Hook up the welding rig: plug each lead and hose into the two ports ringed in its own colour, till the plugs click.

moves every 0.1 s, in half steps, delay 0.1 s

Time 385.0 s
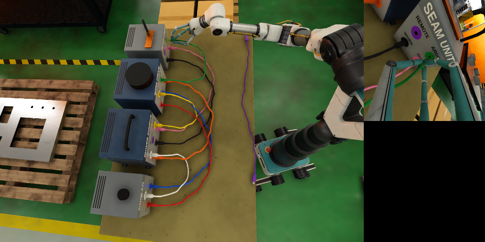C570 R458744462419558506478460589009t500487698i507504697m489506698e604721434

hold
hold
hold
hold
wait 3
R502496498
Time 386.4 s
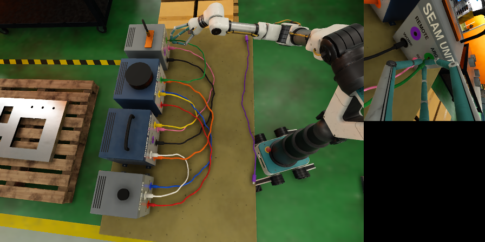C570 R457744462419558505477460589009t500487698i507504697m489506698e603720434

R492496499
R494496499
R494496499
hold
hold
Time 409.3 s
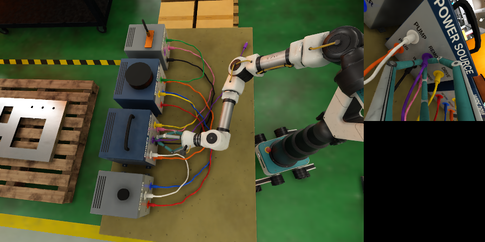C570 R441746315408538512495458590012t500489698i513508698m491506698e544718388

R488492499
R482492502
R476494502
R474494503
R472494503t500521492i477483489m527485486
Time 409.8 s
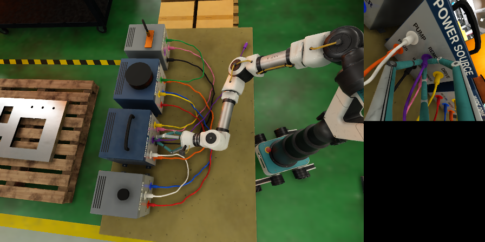C570 R440745315408538512494458590012t500489698i511509697m490505698e543718387

Ri475484489m527486487
hold
hold
hold
R480496504
R486496503
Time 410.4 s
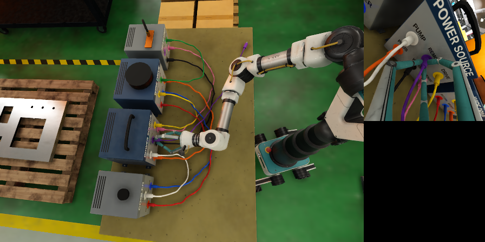C570 R439745315408538512494458590012t500489698i511509696m489505697e543718387

R492498501
R500500498t500516494i482488493m521489491
R502498498t500505498i493496498m507496498
R504496498t500499500i499500500m499500500
R510486499t500499500i500500499m498500500e497494506
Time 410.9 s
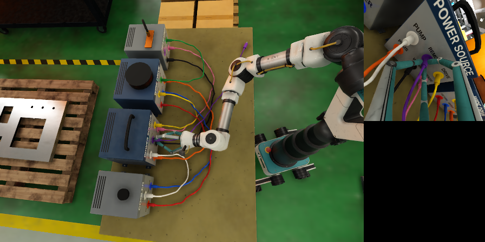C570 R440745315408538512495458590014t500487698i512509697m488506698e544719387

R516474500t500498500i501501500m498500500e495492513
R527458509498498502500t500498500i502501500m499501500e499490528
R536448522492498503500t500495500i505502501m496503500e509490547
R545454552482496504500t500494500i506502501m495505500e536500579
R544474580474494503500t500493501i505501502m495504501e572518601
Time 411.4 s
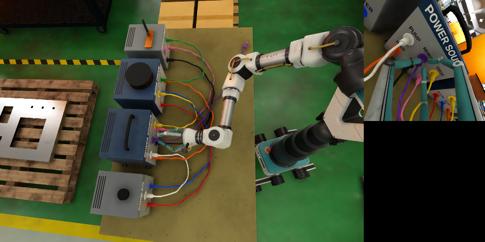C570 R445738318408538510494461592026t500481698i516511698m483509698e545717394

R534494595470492505500t500496501e597530607
R518506595470492505500i502500501m499501501e604532594
R495512573478494504500e582530558
R476516545486496503500e555528523
R468518521e530526495
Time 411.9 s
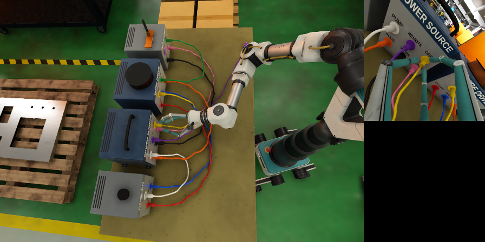C570 R447739334407537498490478597033t500477699i520512699m480511700e562723410

R472522505e518524480
R482524498e516524476
R493526493e518524476
R497520492e518524480
R501514494e516522482
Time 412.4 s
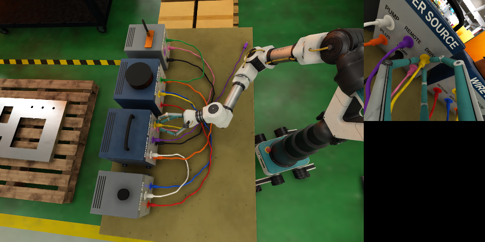C570 R443745334407536498490479597033t500477699i520512699m480511700e566729405

R502508496
hold
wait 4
R504496500
hold
hold
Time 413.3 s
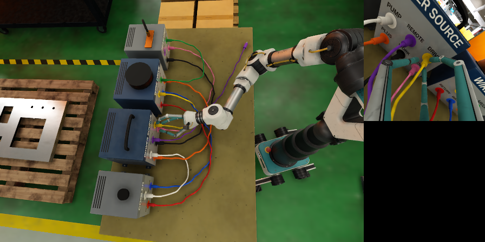C570 R443746334407536498490479597033t500477699i520512699m480511700e567731404

R502496500
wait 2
R502494500t500505500i496497500m505497500
Rt500510500i491495500m510495500
R502492500t500511500i491495500m510495500
Rt500506498i493496497m508496497
Rt500512495i484490493m515491493
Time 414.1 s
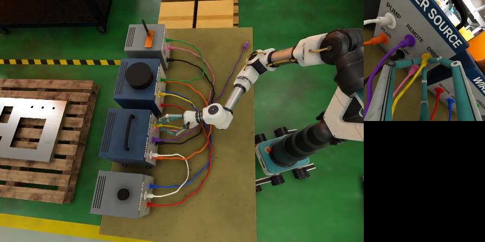C570 R443745334407536498490479597016t500485700i513508700m489507700e567730404

Rt500516494i480488491m519489491
Rt500517494i480488492
Rt500515495i483489493m517490493
R500494498
R498492498
R492492499
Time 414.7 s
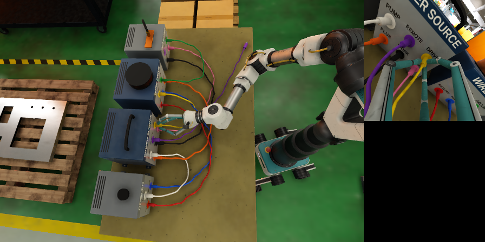C570 R442745334407536498490479597013t500486698i511507698m490506698e567730404

R488492499t500516494i482488492m518488492
R482494500t500519493i480486491m521487490
R478494502t500521492i477484489m525486488
R474496503t500522491i477484488m527486487
R472496503i475484488
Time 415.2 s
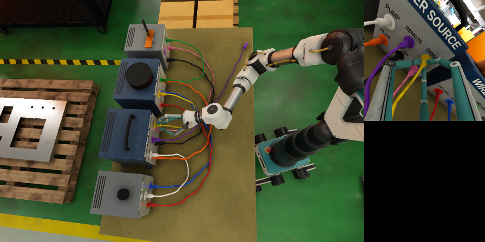C570 R442745334407536498490479597012t500486698i509506697m489505698e566730403

hold
hold
hold
R482496502
R486496501
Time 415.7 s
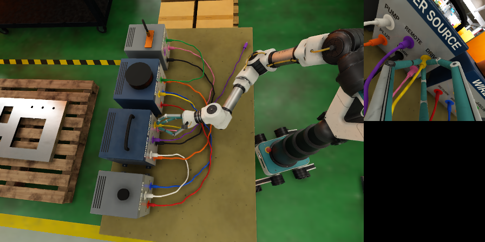C570 R441745334407536498489479597012t500486697i508506696m488504698e566730403

R494496501
R500496500t500516494i482488492m522490491e498496504
R504494500t500506499i493496498m507496498e499496506
R506490499t500499500i500500499m499500500e499494506
R510480501t500499500i501501500m498500500e501494510
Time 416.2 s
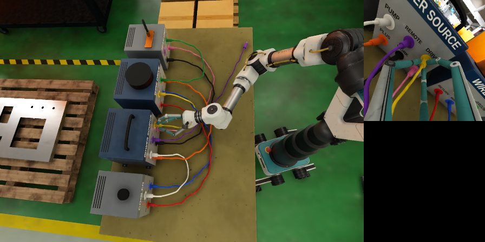C570 R442745334407536498490479597013t500485698i509507697m488505698e566730404

R519468506500502500500t500499499i502501500m498501500e503494514
R536458519500506500500t500499499i503502500e508494519
R554456535502514498500t500498499i503502500m499501499e516498522
R570464555502524496500t500497500i504502500m497503500e524504520
R582474572503534494500t500497502i506502502m496504501e529510513
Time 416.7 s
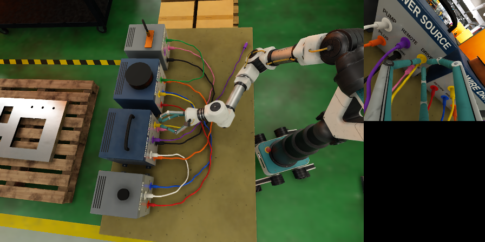C570 R447738338407537502494479598020t500481697i512509697m484506698e568729407

R589480586505542491500t500497502i506502502m497504501e533514507
R594484593505548489500i505502502m498503501e534516501
R596486597505550489500t500498500e535522492
R596490599503550488500i502501501m499501501e551540471
R596498599503550488500t500499500e573560444
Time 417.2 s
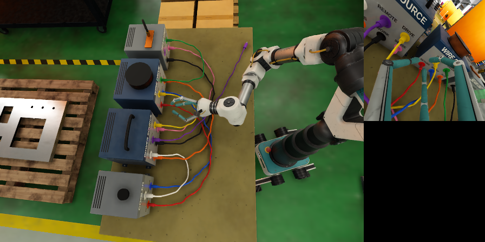C570 R467735360416543532524476594032t500477699i519511699m481511699e576733407

R594506599501552488500e589570421
R594514599501552488500e597570406
R595520601501552488500e598562398
R593524601501552488500e598554390
R593526603501552488500e591544384
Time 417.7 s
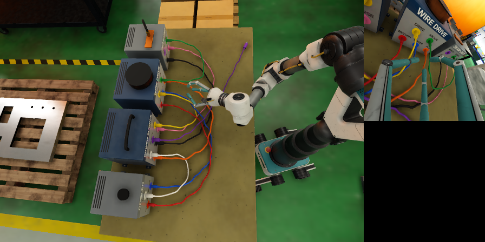C570 R487738382435550558552473581033t500477699i520512699m480511700e595747389

R593526603499552488500e582534379
R593526603499550488500e570524376
R593526603497550490500e554516380
R591526601497550490500e537508390
R591526603497550490500e519502414
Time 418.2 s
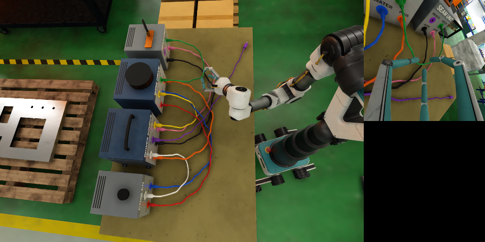C570 R507744405463555574574470560033t500477699i520512699m480511700e609752365

R589524604495550490500e503496427
R589524606495550490500e488496445
R589524606493550491500e479496470
R589524606493550491500e470496479
R589524606491550493500e460496486
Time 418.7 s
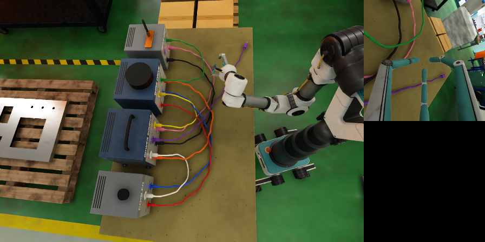C570 R527750427494560579588466532033t500477699i520512699m480511700e608751354

R589524606491550493500e453496495
R589522606491550495500e443494496
R587522604491548495500e441494510
R582520598492546497500e437492512
R566516580494536497500e441490510
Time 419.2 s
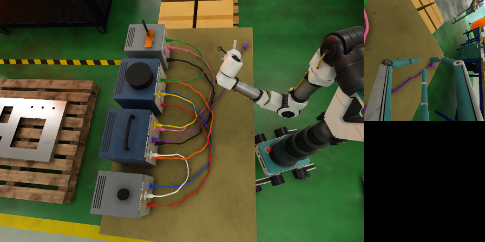C570 R545755447521565573593464506033t500477699i520512699m480511700e597750354

R550510557494526499500e453492509
R529506531498516498500
hold
hold
R504496498500500500500
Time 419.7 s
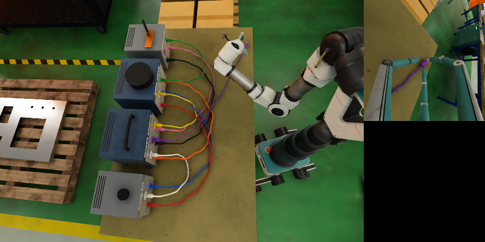C570 R553757456533567567592463492033t500477699i520512699m480511700e591749355

hold
hold
hold
R513508505506500497500
R523518512512500495500
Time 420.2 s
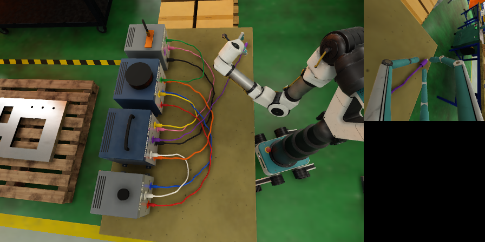C570 R554758456533566568592462492033t500477699i520512699m480511700e591749355

R540534520519502492500
R547544525525502489500
R542548522523502490500
R532546517
R517540510508500497500
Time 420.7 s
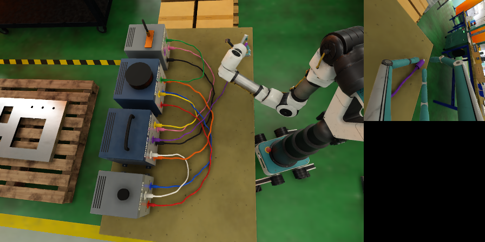C570 R562766461538554575590458485033t500477699i520512699m480511700e603751354

R511536505t500502501i498499500m503498500
R504526502t500507500i496497500m505497500
R504518500t500504500
R502510500t500505500i496497500m505497500
R502506500t500504500i496498500
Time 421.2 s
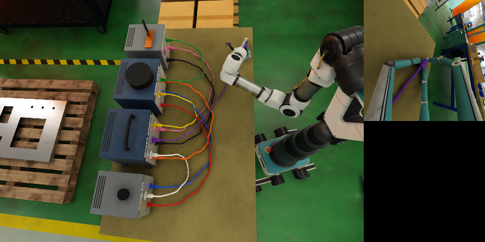C570 R562770462538553576589458485021t500483699i516509699m486509700e606751354

R502506500t500504499i494497498m506496498
Rt500508497i488493495m512491494
Rt500512495i483491492m518487491
R504502498i487493494m517487492
R504498498i488494496m515486493e503500510
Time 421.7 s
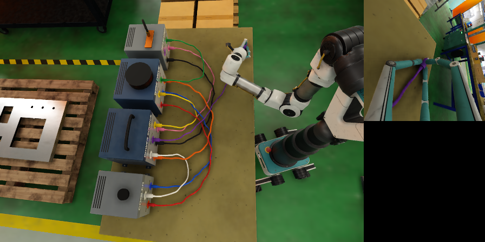C570 R562771462537553576590458485012t500487698i509504697m490510698e606751354

R504492498i488495496
R504480498m514485493
R504462498t500509497i490498497m511487495
R502440498t500507498i494500498m508488496
R502426498
